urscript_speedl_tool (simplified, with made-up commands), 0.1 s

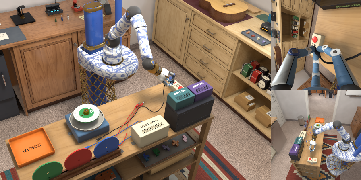R 294 1250 1580, 66 71 24, -71 70 -9, 6, tips 0 -11 144, 9 5 145, -10 6 145. Base. Camera 1385, 3 64 76, 100 -5 0

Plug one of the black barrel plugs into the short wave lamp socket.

speedl(in_tool([-0.047, -0.116, -0.005, 0.33, 0.63, 0.90]), a=5)
rq_move(202)
set_thumb([0.000, 0.000, 0.000])
set_index([-0.010, -0.005, -0.010])
set_middle([0.010, -0.004, -0.010])
set_base([0.000, 0.000, 0.00])
